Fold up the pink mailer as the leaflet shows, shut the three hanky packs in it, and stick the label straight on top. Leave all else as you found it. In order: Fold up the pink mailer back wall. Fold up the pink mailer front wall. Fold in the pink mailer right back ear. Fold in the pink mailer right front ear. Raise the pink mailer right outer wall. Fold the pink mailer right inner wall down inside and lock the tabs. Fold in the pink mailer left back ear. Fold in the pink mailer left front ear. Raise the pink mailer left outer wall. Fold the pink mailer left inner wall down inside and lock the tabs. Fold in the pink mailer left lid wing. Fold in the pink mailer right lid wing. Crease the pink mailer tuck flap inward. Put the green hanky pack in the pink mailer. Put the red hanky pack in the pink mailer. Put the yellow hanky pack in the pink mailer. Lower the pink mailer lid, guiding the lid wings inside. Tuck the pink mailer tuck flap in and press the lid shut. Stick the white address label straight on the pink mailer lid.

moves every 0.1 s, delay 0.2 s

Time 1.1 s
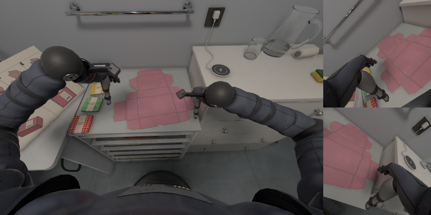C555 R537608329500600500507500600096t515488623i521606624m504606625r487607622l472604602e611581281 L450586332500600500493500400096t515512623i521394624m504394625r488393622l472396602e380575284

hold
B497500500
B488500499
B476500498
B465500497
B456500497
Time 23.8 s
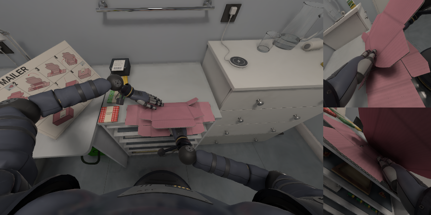C554 R515654321494591542488458590030t555604575i527643596m504654601r482645597l460623585e597616251 L476637342504599487402501482030t553396574i527354594m504348604r482355598l460379588e391574298

Rt500500499i499489511 Li503527522
Lt501501500
Rt499500500 Lm500501501
Ri499488512m503475521 Lt500500501i503528522l500501500
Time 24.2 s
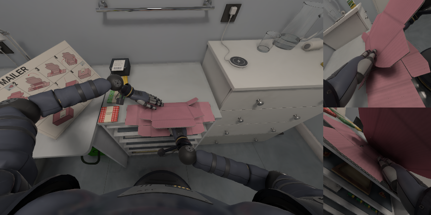C554 R515654321494591542488458590030t555604574i527644596m504654601r482645597l460623585e597616251 L476637342504599487402501482030t554396574i527355594m504348604r482355598l460379588e391574298

Rt500500501 Lt496498501m500501500
Lt502501500
Lt497499500m500500499l499496495
Lm500501500
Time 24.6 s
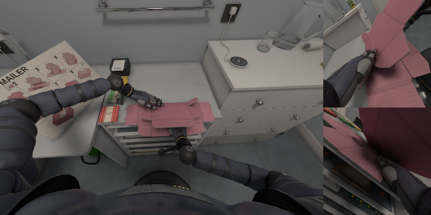C554 R515654321494591542488458590030t555604575i527644596m504654601r482645597l460623585e597616251 L476637342504599487402501482028t553395574i527355595m504349604r482355598l461382591e391574298

Rt500500499 Lt499500500m500498499
Lm500499499
Lt503501500m500498499
Rt501500500 Lt502500500
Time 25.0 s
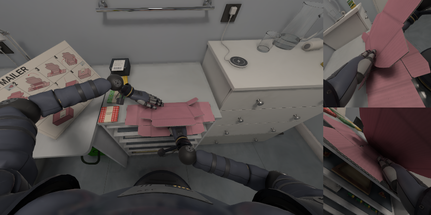C554 R515654321494591542488458590030t555604574i527644597m504654601r482645597l460623585e597616251 L476637342504599487402501482029t551395574i527355595m504347602r482355598l460379588e391574298

Lt505501500l500498497
Rm503474521 Lt503501500
Rt499500500 Li502527522
Ri499487512 Lt503501501
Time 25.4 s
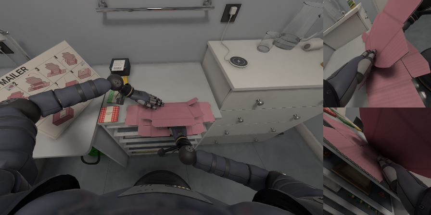C554 R515654321494591542488458590030t556604574i527644596m504654601r482645597l460623585e597616251 L476637342504599487402501481029t554395574i527355595m504346602r482355598l461379588e391574298

Lt501500501
hold
Lt503501501
Lt500501501
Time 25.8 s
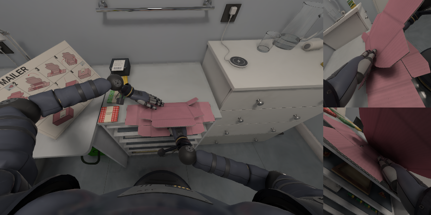C554 R515654321494591542488458590030t555604574i527643597m504654602r482645597l460623585e597616251 L476637342504599487402501482029t554395574i527355595m504346602r482355598l461380588e391574298

Lt501501501
Lt503502501
Lt504502501
hold
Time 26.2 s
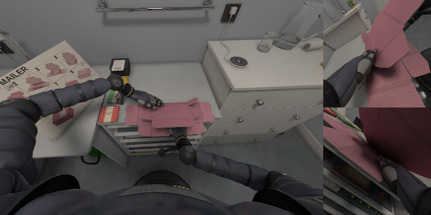C554 R515654321494591542488458590030t555604574i527643597m504654602r482645597l460623585e597616251 L476637342504599487402501482030t554395574i527355595m504346602r482355598l461380588e391574298

hold
hold
Lt503502500i501528522
Rm503473521
hold
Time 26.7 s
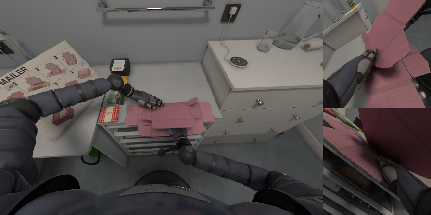C554 R515654321494591542488458590030t555604574i527643597m504654602r482645598l460623585e597616251 L476637342504599486402501482030t555396574i527355595m504346602r482355598l461380588e391574298

Lt505502501
Ri499488512 Lt506502501
hold
Rm503474521 Lt500501501
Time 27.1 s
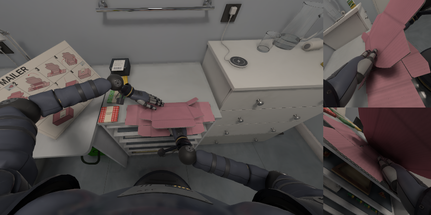C554 R515654321494591542488458590029t555604574i527643597m504653602r482645598l460623585e597616251 L476637342504599487402501482031t557397574i527355595m504346602r482355598l461379588e391574298

Lt500501501
Rr502486513 Lt498500501i501527522
R502525495487500498500 L497514496t500500501
R502522496489500498500 L497497498
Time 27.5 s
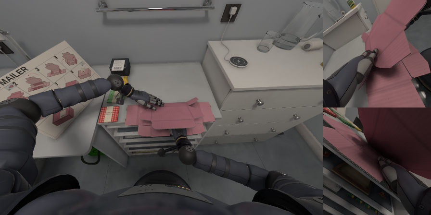C554 R515654321494591542488458590030t555604574i527643597m504653602r482645598l460623585e597616251 L476637342504599487402501482032t559397574i527355595m504346602r482355598l461379588e391574298

R502519497491499499500 L498486501499502509500t500500501
R502517497492500499500 L499494509503500502500t497499500i504524517e499491503
R502515497492500499500i498489510r501488510 L501506515507498494500i504516510
R501514497493500499500i497489510r501489510 L501512519508496490500t500499499i502511506
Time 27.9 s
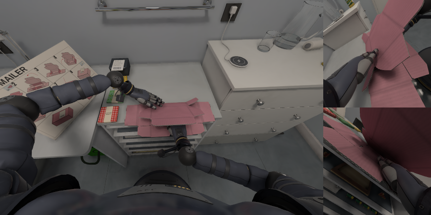C555 R514653320493589545487455588027t555604574i528641599m505651605r483642600l460623585e597616250 L476632342500599486402498482025t558398575i525369609m504346602r482355598l461379588e390571298

R501513496493500499500r501490509 L502507522508495489500t499499499i502502501
Rm502481514 L503486525505495490500i502496498
R502514495i498492506m502482513r501491507 L502470529502495490500i499490494
Ri498493506m502484512r501492506 L502474538500495488500i497482487
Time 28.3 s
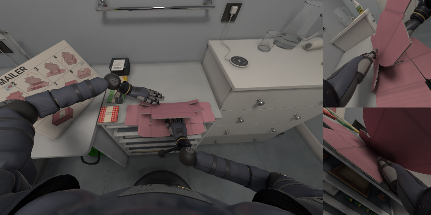C555 R515652321494589546488453588024t555604574i527638603m505648608r483639603l460623585e598616249 L478633350517599497404516476018t556396574i530379615m504346602r482355598l461379588e390575295

R502515496493500499500i497494505m502485511r500493505 L502489545499495487500i496485487
Ri497495504r500494505 L502503545498495488500i498488488
Ri497496503m501484512r500495504 L495509536498496491500i499495494
Ri497497503m501485512r500497503 L473503518i500497497e500502499
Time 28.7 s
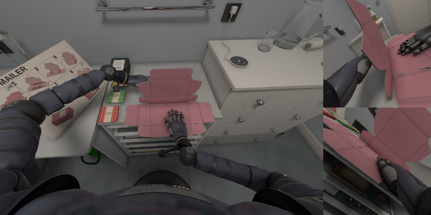C555 R515652321494589546488454588024t555604574i527638602m505648608r483639603l460623585e598615249 L479624367535594499411533469027t556396574i527361602m504346602r482355598l461379588e398579300

Ri497498502m501486511r500497502 L453494504500499499500e480492489
Ri497499501m501487511r500498502 L445489498e475490484
Ri498499501m501488510r500498502 L453491497e480492486
R502512497i498500500m502489510 L475496499l500501500
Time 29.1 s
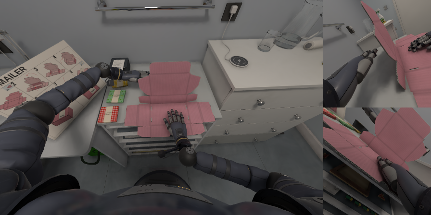C555 R515653321494589545487454588026t555604574i526641600m504650606r482641601l460623585e598616249 L463623373541591499414538466029t556396574i527357597m504346602r482355598l461379588e393578297

Rm502489510r501498502 L494500501
Ri498500500m502489510r501498502
Rm501489510r500498502 Ll499496495
Rm501489510 L500502500
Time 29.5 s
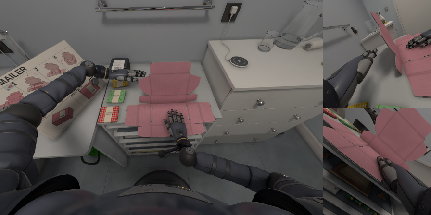C555 R515654320494589545487455588028t555604574i526642598m505652604r483643599l460623585e598616249 L456621373541591498414538466029t556396574i527357597m504346602r482355598l461381591e390577295

Rm501489510r500498503
Ri499499501r500498503 Lt505504502i499502503m500501501
Rr500498502 Lt520524515i498510511m500506506r501503503l500500499
Rt501500500m501489511r500498502 Lt519553533i496525521m500521516r502514512l502502502
Ri499498502 Lt494580545i495533523m500536520r503520516l506507507
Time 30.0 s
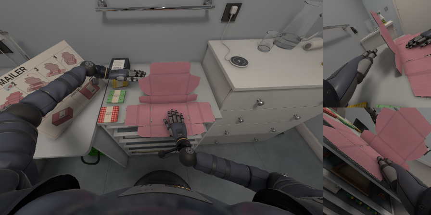C555 R515654320494589544487455588029t555604574i526644596m505653602r483645598l460623585e598616249 L456621373540592498414537466031t558398575i527357598m504347603r482355598l461380588e390577295

Rt499500501m501489511 Lt449591537m500534516r504524516l509510509
Rt499500501m501489511 Lt446567519i498515507m500523508r503523512l508511509
Ri499498503 Lt458538503i499506503m500514503r502519508
Lt483516497r501511504l502504503
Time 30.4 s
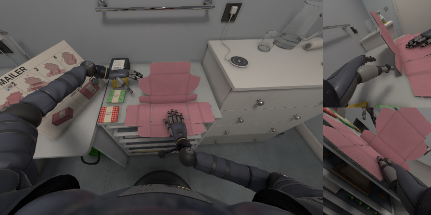C555 R515654320494589544487455589030t556604574i526644596m505653602r483645597l460623585e597616249 L456621373540592498414537466085t546487625i521390623m504384624r486378616l468389598e390577295

Lt493507498m500504500
R501507499r499498503 L500500499t496503499l501501501
R501496499t500500501i500498502e502497508 L501499482501502504500l501501500
R501483497e504495509 L502498461502503508500t498500500
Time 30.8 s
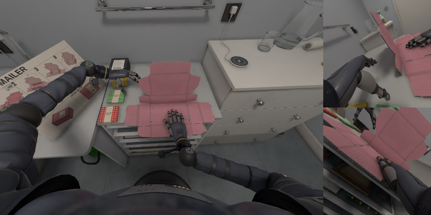C555 R515654320494589544487455589030t556604574i526644596m505653602r483645597l460623585e597616249 L456621373540592498414537466096t518512623i521396625m504394626r488393621l471395602e390577294

R497485482498497500500t501500500r500499501e505497497 L503499450502504510500
R492494463502495501500t498501499i501501499m500494505r501502498e506500482 L505500448501505510500
R490502454505494501500t499500499i501501498m499506494e506502475 L511503449501505510500
R490504454506493502500t497501500m499510490e506501474 L516506453502505510500
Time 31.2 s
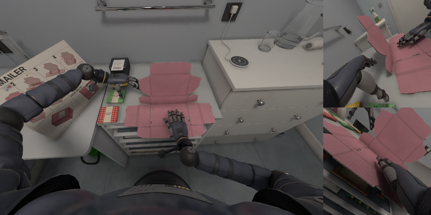C555 R514649314493590542485457589024t556603575i526642598m505643613r482643600l460623585e600615247 L456621355529596499408527471096t515512623i521396625m504394625r488393621l473399604e379571284

R491505454505493502500t498501500i500501499m499509491e506500474 L528508466502505510500
R491506454505493502500t499501500m500506494e505499475 L541508481501505510500
R492510456505493502500t499500500e504499477 L549510493501504510500
R493515460506493502500t502499500e503499481 L551514501501504510500
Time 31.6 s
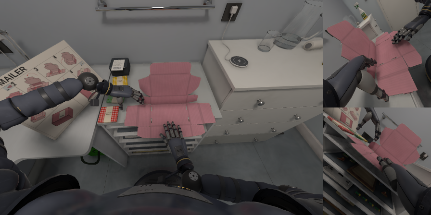C555 R509650294486586549478449583028t554604574i527644596m504651604r483645598l460623585e602615235 L465624338514599500403513479096t515512623i521396625m504394625r488393621l473399604e379569285

R494525476506493501500t501500500e499500492 L550517504501504510500
R494534497505494501500e495503504 L546518505502504510500
R495525518503496501500 L529517504502503506500
R497509530t501500500 L510515502
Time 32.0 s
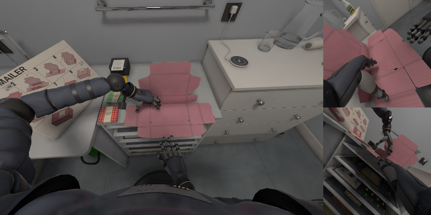C555 R505659280479581555470441575030t556604574i527644597m505654602r483645598l460623585e601615231 L486630338498600502401498485096t515512623i521396625m504394625r488393621l473399604e396574301

R498501522t501500500 L499515500
R499497508499499500500 L498515499
R504483500496496498500t498500500 L498513499
R509467500492492496500t500499500e524482511 L498512499
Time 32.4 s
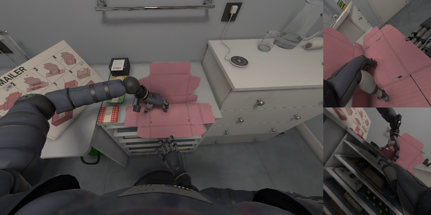C555 R504663289477580556469440574030t557604574i527644597m505654602r483645598l460623585e601616236 L492636339496600504401496487096t515512623i521396625m504394625r488393621l473399604e399576302

R510467503492491496500t499500500m499501498e524480515
R508475505494492497500m499501498e519482515
R506481507494493497500m499502497r499502497 Lm499499502
R506482508494494497500m498504495r499503496 Li501498499
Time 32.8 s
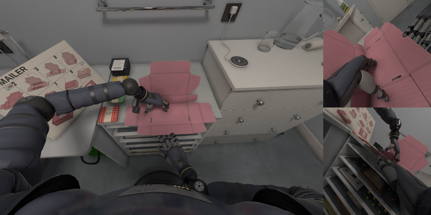C555 R507652289476586544458450575029t556603574i527644597m505650606r483643600l460623585e610608242 L492636340499600505401500486096t515512623i521396625m504394624r488393621l473399604e398577302

R506483509495494497500m498505494r499504495 Lm500500503
R505484510494495496500m499506493r499505493l499500500 Li501497499
R505484511494496495500m499506493r499506492l499500500
R505484512494496495500m499506494r498506491l499499500
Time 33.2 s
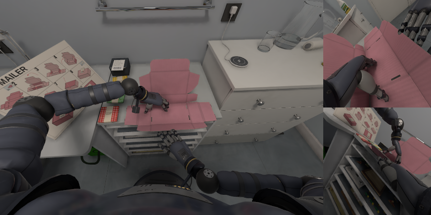C555 R510646291477591533448460575028t555604574i527644597m504650605r483641603l461622586e615602249 L492636340499600505401500486096t515512623i520396625m503394625r488393621l473399604e398577302

R505482516491495493500r498507489l500499501 Li501498499m501499502
R506479520488494491500m499505494l500501498e500475543 Lt501501500i500501500
R503478521487497489500r498507488l500501498 L498514499
R499480519487502488500r497508489
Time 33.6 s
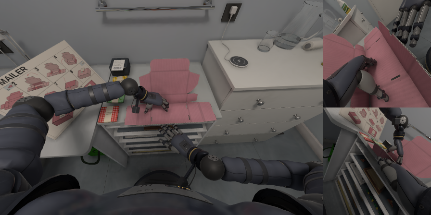C555 R513639294484597519439475575030t555604574i527644597m504653602r484640603l460622587e616594262 L492636340499600506401500486096t515512623i521394624m503394625r488393621l473399604e398577302

R497484517486504489500m501500500r496509488 Li500497499m502502502
R496487518486505489500r495509488 Lt500499500m503502502
R495489518487507489500m501497504r495505494l500500501 Lm503503502
R494492517487508490500
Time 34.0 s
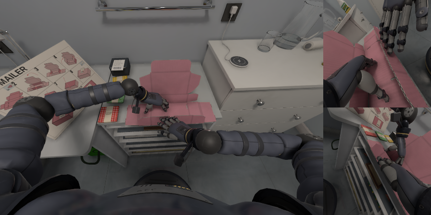C555 R513631299501600498438502578031t555604574i527644597m504656598r484644596l460622585e608589280 L492636340499600505401500486096t516513623i521397625m502391625r488393621l473399604e398577302

R493495515486508490500r499498505 Lm503504501
R493497514486508491500m498498502r502497507 Lm504504501
R495505511490505494500m497498503r503497506
R499515509r502497505l500500499 Lm504505502
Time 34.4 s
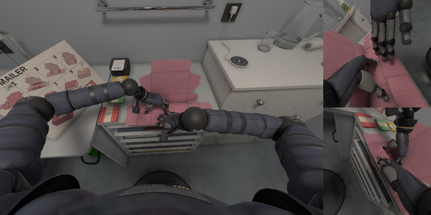C555 R510627304514597479448525581030t555604574i527644597m506654601r480648592l460622586e596587292 L492636340499600506401500486096t516512623i521396625m503392625r488393621l473399604e398577302

R500516507
R501513506m497497503 Lm505506502
hold
R501510505494502496500
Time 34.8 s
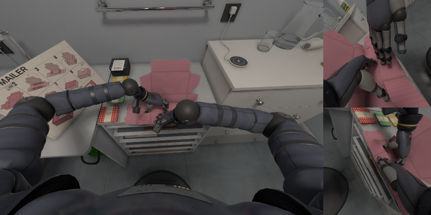C554 R509628307514596477449527582031t555604574i527644597m506655600r482645597l460622585e595588292 L492636341498600506401499485096t516512623i521396625m503392625r488393621l473399604e398577303

Rm496497503l500500501 Lm504506502
Rm496496504
Lm503507502
Rm496495505
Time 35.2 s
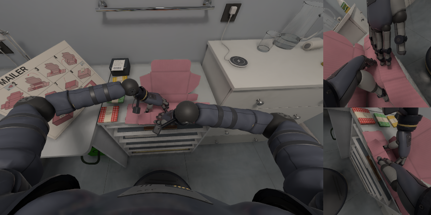C554 R509628307514596478450526582031t555604574i527644597m506655599r482645598l460623585e595588292 L492636341499600505401499486096t516512623i521396625m505392625r488393621l473399604e398577302

Rm495496505 Lm501507502
Rl500500499 Lm501507503
Rm495495505 Lm500507503
Rm495494507
Rm495493508
Rm495494507
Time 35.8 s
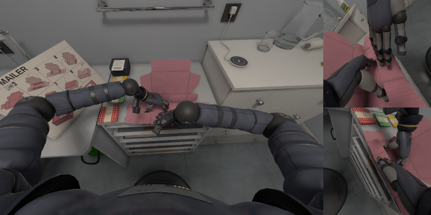C554 R509628307514596478449526582031t555604574i527644597m505656599r482645598l460622585e595588292 L492636340499600505401499486096t516512623i521396625m505393625r488393621l473398604e398577302

Rm495492508
Rm495492508l500500501 Lm500507502
Rm495492509
hold
Rm495491509
hold
Rl500500499 Lm500507502
Rm495491510
hold
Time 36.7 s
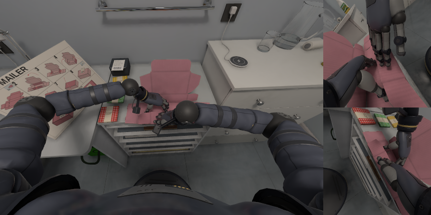C555 R509628307514596478449526582030t555604574i527644597m504655600r482645598l460622586e595588292 L492636340499600505401500486096t516512623i521396625m504393625r488393621l473398604e398577302

Rm495490510 Lm501508502
Rm495491510
Rm495490510
Rl500500501
Rm495489510
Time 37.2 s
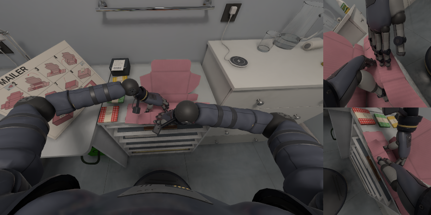C555 R509628307514597478449526582030t555604574i527644597m504655601r482645598l460623585e595587292 L492636340499600505401500486096t516512623i521396625m504394625r488393621l472398603e398577302

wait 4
Rm495489511l500500499
hold
Lm500508502
hold
hold
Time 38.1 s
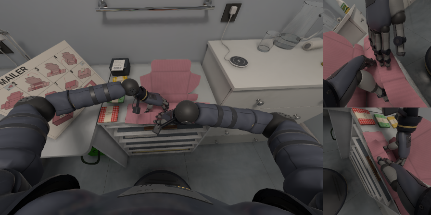C555 R509628307514597478449526582030t555604574i527644597m504654601r482645598l460622585e595587292 L492636340499600505401500487096t516512623i521396625m504394625r488393621l472397603e399577302

Rm495488512
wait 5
Rm495488512
hold
hold
Rm495488511
Rm495487512
Rm495488511
hold
Rm495488511
hold
hold
Rm495487512
hold
Lm501508502
hold
hold
R507506496499499500500 Lm501508503
R511502490505496504500e520498487
R511503489508495506500l500500501
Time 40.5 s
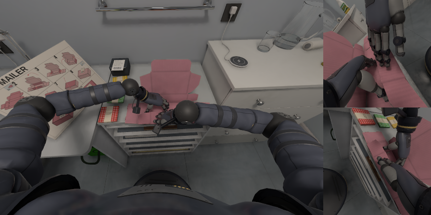C555 R509628307514597479449525582029t555604574i527644597m504652604r482645598l460622585e597588291 L492636340499600505401500487096t516512623i521396625m504393625r488393621l472397603e399577302

R509506489510495507500m500501499r500501499
R506509490509496508500m504508493
R503510491508497508500m504510491r499501499 Lm499507502
R502510491509497508500m503508492r499499500
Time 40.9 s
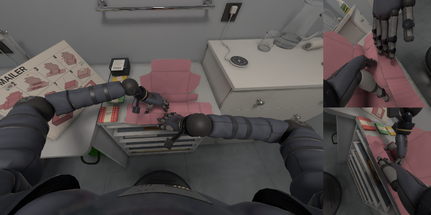C555 R513629301504600495440506580024t555604574i527644597m500642612r483645597l460623585e607588280 L492636340499600505401500487096t516512623i521396625m505394626r488393621l472397603e398577302

R503511491509497507500m501505495r499498501
R502511492508499507500m501503497
R500512492508501507500r499500499 Lm499507502
R499513492508501507500r500501500
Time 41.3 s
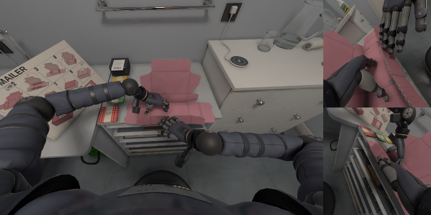C555 R513634297493599509437488577029t555604574i527644597m504652603r482644598l460623586e614592268 L492636340499600505401500487096t516512623i521396625m505394625r488393621l472397603e398577302

R500513493507500507500
R508513495507498506500
R518514497507496506500
R522514497507495507500
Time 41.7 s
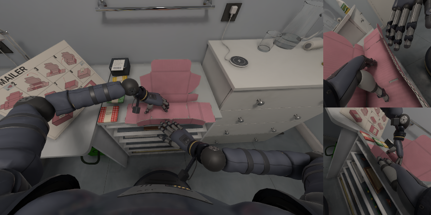C555 R513638294482596521439473575030t555604574i527644597m505653602r482645597l460623586e619594257 L492636340499600505401500487096t516512623i521396625m504394625r488393621l472397603e398577302

R521513497507495507500 Lm499506502
R513509498504496504500
hold
R500501502l500500499 Lm499506502
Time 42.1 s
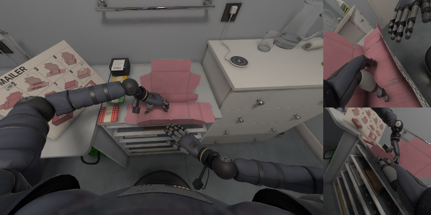C555 R522644292472591529437459566030t555604574i527644597m505653602r482645598l460623586e626587245 L492636340499600505401500487096t516512623i521396625m504394625r488393621l472397603e398577302

hold
Rt501500500
Rt511492505i499495506m500498503r500499500
Rt523468521i497484516m500487512r501494506l501499502
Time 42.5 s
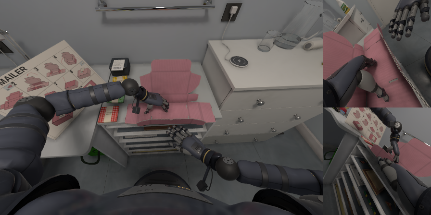C555 R522644292472591529437459566030t555604574i527644597m505653602r482645598l460622585e626587244 L492636340499600505401500487096t516512623i521396625m504394625r488393621l472397603e398577302

Rt514438538i496474521m499471519r503483514l503497505
Rt480414545i495468521m499464519r504474519l507491511
Rt442413531m500467512r504472517l509486513
Rt449445514i498487506m500480505r503481509l509485512
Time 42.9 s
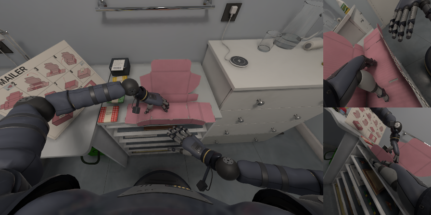C555 R522644292472591529437459566051t576563602i524624615m504633618r484634608l462621588e626587244 L492636340499600505401500487096t516512623i521396625m504394625r488393621l472397603e398577302

Rt465469499r502487505 Lm499506502
Rm500497500l502497502
Rt493494498r500497501
hold
